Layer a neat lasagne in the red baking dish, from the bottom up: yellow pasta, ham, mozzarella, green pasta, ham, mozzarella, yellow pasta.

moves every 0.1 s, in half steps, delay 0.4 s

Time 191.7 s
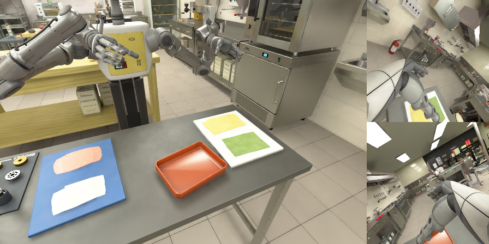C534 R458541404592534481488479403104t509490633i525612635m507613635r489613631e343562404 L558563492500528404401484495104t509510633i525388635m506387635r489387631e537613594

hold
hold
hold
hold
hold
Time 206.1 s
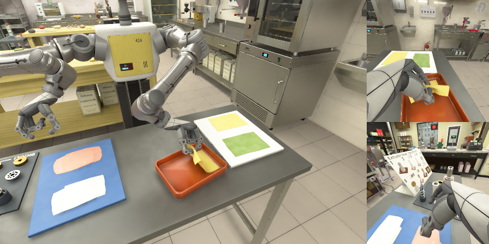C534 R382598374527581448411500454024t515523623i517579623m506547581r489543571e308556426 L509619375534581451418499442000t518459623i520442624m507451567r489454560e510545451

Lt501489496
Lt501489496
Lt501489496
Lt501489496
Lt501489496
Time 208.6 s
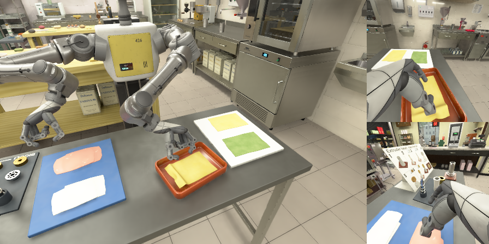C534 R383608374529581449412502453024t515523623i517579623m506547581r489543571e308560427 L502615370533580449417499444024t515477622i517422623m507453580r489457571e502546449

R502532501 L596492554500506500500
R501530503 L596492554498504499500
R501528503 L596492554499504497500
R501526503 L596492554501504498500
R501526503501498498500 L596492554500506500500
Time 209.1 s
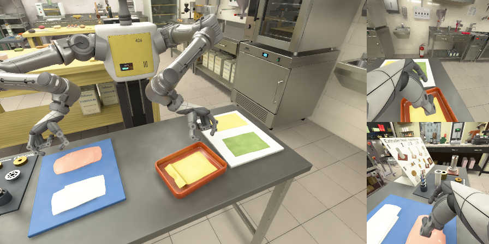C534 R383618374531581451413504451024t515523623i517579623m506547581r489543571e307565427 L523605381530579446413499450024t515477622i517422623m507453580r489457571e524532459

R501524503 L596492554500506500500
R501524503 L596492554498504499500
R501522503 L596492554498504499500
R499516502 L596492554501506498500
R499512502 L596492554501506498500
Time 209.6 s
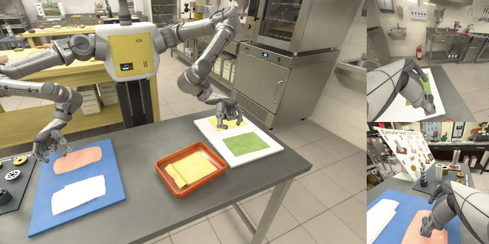C534 R383626374533581451413505450024t515523623i517579623m506547581r489543571e307569428 L549603395528578444411499455024t515477622i517422623m507453580r489457571e546526476

R501510503 L596492554498504499500
R501510503 L596492554498504499500
R501510503 L595494553498506499500e531496574
R499508502 L595492553498506499500e526496572
R499506502 L593490553498504499500
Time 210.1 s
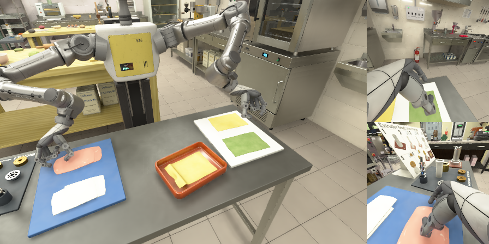C534 R383631374533581452413505450024t515523623i517579623m506547581r489543571e308572429 L575601409526578442409500459024t515477622i517422623m507453580r489457571e561523496

R499506502 L582492548498504499500
R499506502 L561494535
R499506502 L537496520501502498500
R497506501t500499500 L514498508
hold
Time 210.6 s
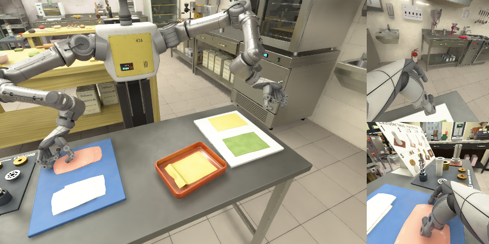C534 R384634374533581451413505450024t515523622i517579623m506547581r489543571e308574429 L600600423523577440407500464024t515477622i517422623m507453580r489457571e570522518

R497506501 L497496501498500499500
Rt500498501
Ri500501501
Ri499501501
hold
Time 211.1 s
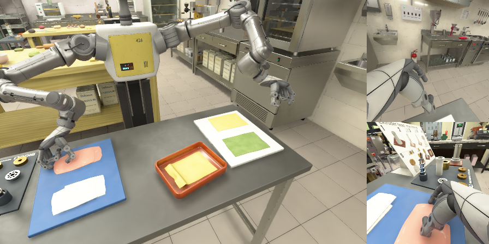C534 R384634374533581451413505450023t515523621i517578623m506547581r489543571e308574429 L607599426522577440406500465024t515477622i517422623m507453580r489457571e572523524

Ri499502501 L496498498
Rt499498502 L494498498
hold
L497498501
hold
Rt500500501i500500501
R501504503t501504500i501496500
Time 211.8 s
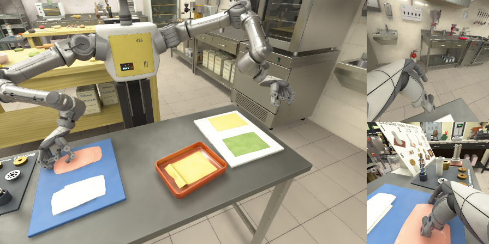C534 R384634374533581451413505450023t515523622i517578623m506547581r489543571e308574429 L607599426522576439406500465024t515477622i517422623m507453580r489457571e572523524

R505504504t501505500i501495500
R505502504t501505500i501495500
R505502504t501504500i500495500
R505502504t501504501i500495500
R505500504t500504501i500495500
R505500504t500504501i500495500
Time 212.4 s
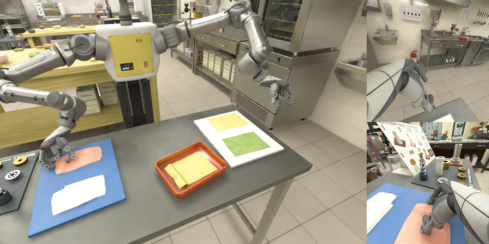C534 R385634374533581452413505450018t516527622i518575624m506547581r489543571e309575428 L607599426522576439406500465024t515477622i517422623m507453580r489457571e572523524

R505500504t501504500i501495500
R505500504t501504500i501495500
R505500504t501504501i501494500
R505498504t500504501i500494500
R505498504t500504501i500494500
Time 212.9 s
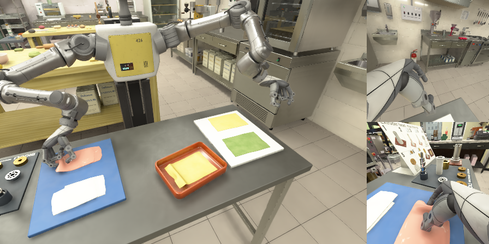C534 R386634375533581452413505450008t517533622i518568624m507547580r489543571e310576428 L607599426523576439406500465024t515477622i517422623m507453580r489457571e572523524

R505498504t501505500i501494499
R507498505t501505500i501493499
Rt501505500i501494499
Rt501505500i500498499
Rt500503499i500495498
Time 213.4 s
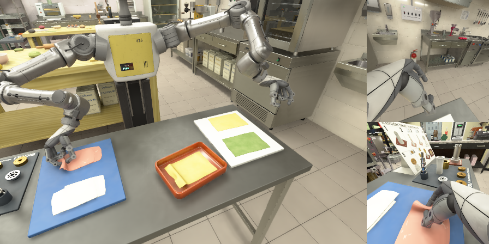C534 R387634376533581451413505450000t518539623i519561625m507547580r489543571e311576427 L606599426523576439406500465024t515477622i517422623m507453580r489457571e572523524

Rt501507497i501491496m500500498r500500498
Rt501510496i502488494m500500496r500500497
R499488502t501511496i502488494r500500497
R499470502497500501500t501511496m500500497r500500497
R502452501t501511496m500500497r500500497
R506440502499500502500t501511496m500500497r500500497
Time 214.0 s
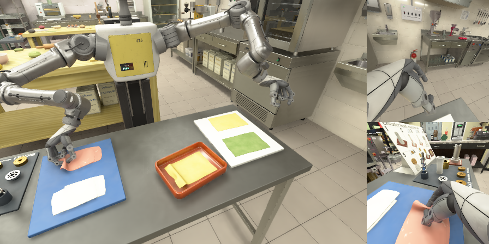C534 R388634377533581451413505450000t518542623i519559625m507547580r489543571e311577426 L606599426523576439406500465024t515477622i517422623m507453580r489457571e572523525

R512424503499500502500t501511496m500500497r500501497
R519408502498500504500t501511496m500500497r500501497e523448471
R521402502t501511496m500500497r500501497e528420466
R521402502498500504500t501511496m500500497r500501497e527408468
R516420503t501511496m500500497e523430477
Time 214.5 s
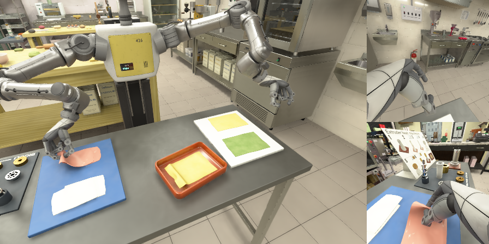C534 R389625377532581451413504450000t518542623i519559625m507547574r489543566e311573425 L606599426523576439406500465024t515477622i517422623m507453580r489457571e572523525

R512444503t501511496m500501497r500501499e516456487 Le500500496
R504472502t501511496r500502499e509480493
R499488502t501511496m500501499e506492496
Rt501511496
Rt501511496
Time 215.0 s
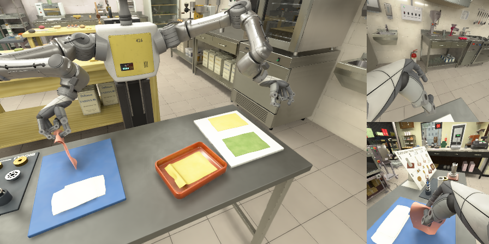C534 R394601377529581449413501450000t518542623i519559625m507547570r489545561e317554418 L607599426523576439406500465024t515477622i517422623m507453580r489457571e572523525

Rt501511496
Rt501511496
R497500501t501511496
Rt501511496
R497500503t501511496
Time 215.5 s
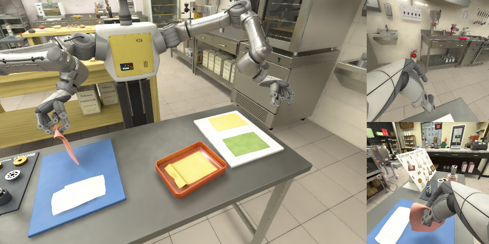C534 R395597377529581450413501450000t518542623i519559625m507548568r489547560e318551418 L606599426523576439406500465024t515477622i517422623m507453580r489457571e572523524

Rt501511496
Rt501511496
Rt501511496
Rt501511496
Rt501511496
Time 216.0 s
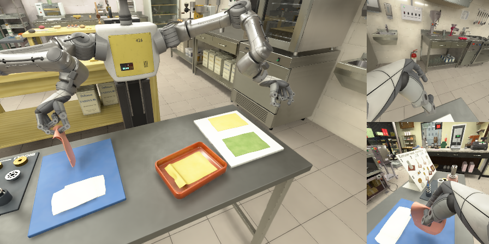C534 R394598377530581450413501450000t518542623i519559625m507548568r489547560e318551418 L607599426523576439406500465024t515477622i517422623m507453580r489457571e572523525

Rt501511496
Rt501511496
Rt501511496
Rt501511496
Rt501511496
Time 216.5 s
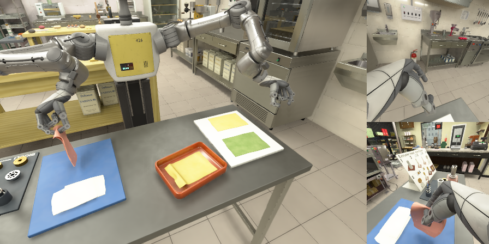C534 R394598377530581450413501450000t518542623i519559625m507548568r489547560e318551418 L607599426523576439406500465024t515477622i517422623m507453580r489457571e572523525

Rt501511496
Rt501511496
Rt501511496
Rt501511496
Rt501511496
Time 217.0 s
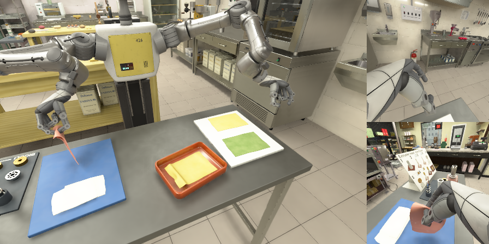C534 R394598377530581450413501450000t518542623i519559625m507548568r489547560e318551418 L607599426523576439406500465024t515477622i517422623m507453580r489457571e572523524

Rt501511496
Rt501511496
Rt501511496
Rt501511496
Rt501511496
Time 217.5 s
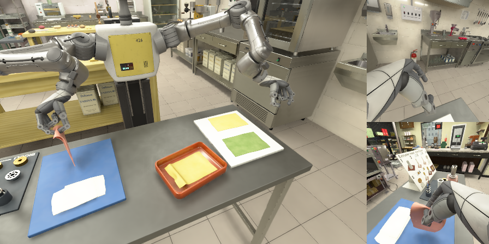C534 R394598377530581450413501450000t518542623i519559625m507548568r489547560e318551418 L607599426523576439406500465024t515477622i517422623m507453580r489457571e572523524

Rt501511496
Rt501511496
Rt501511496
Rt501511496
Rt501511496
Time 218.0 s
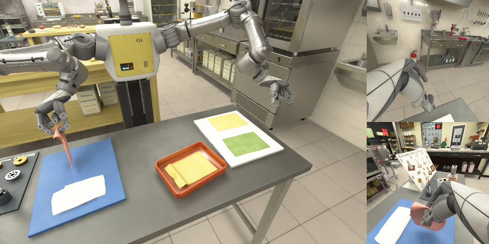C534 R394598377530581450413501450000t518542623i519559625m507548568r489547560e318551418 L607599426523576439406500465024t515477622i517422623m507453580r489457571e572523525

Rt501511496
Rt501511496
Rt501511496
Rt501511496
Rt501511496
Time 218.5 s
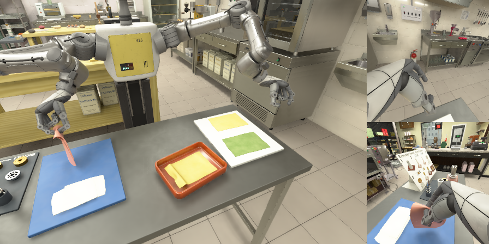C534 R394598377530581450413501450000t518542623i519559625m507548568r489547560e318551418 L607599426523576439406500465024t515477622i517422623m507453580r489457571e572523525

Rt501511496
Rt501511496
Rt501511496
Rt501511496
Rt501511496
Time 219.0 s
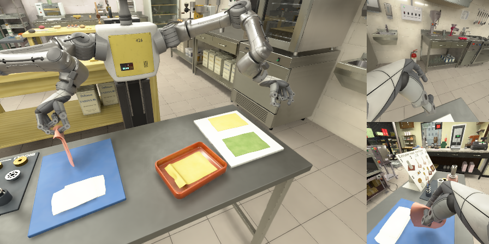C534 R394598377530581450413501450000t518542623i519559625m507548568r489547560e318551418 L607599426523576439406500465024t515477622i517422623m507453580r489457571e572523524

Rt501511496
Rt501511496
Rt501511496
Rt501511496
Rt501511496
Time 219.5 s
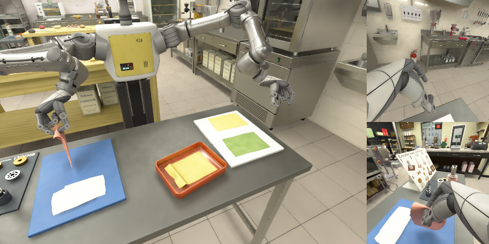C534 R394598377530581450413501450000t518542623i519559625m507548568r489547560e318551418 L607599426523576439406500465024t515477622i517422623m507453580r489457571e572523525

Rt501511496
Rt501511496
Rt501511496
Rt501511496
Rt501511496
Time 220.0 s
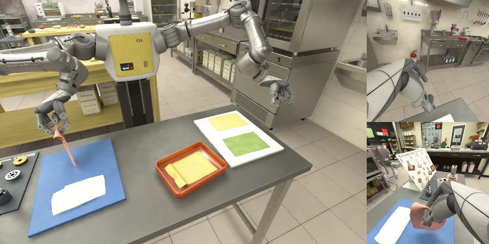C534 R394598377530581450413501450000t518542623i519559625m507548568r489547560e318551418 L607599426523576439406500465024t515477622i517422623m507453580r489457571e572523524

Rt501511496
Rt501511496
Rt501511496
Rt501511496
Rt501511496
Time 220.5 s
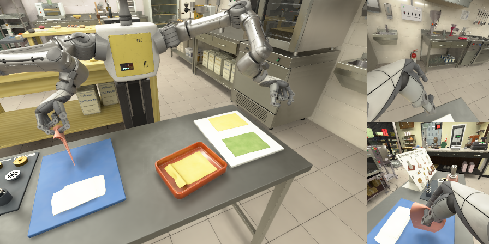C534 R394598377530581450413501450000t518542623i519559625m507548568r489547560e318551418 L607599426523576439406500465024t515477622i517422623m507453580r489457571e572523524

R509498508t501511496e515500489
R523500517t501511496e534496477
R540502528500502500500t501511496e554490464
R554502536t501511496e575488456
R563502542t501511496e587486454
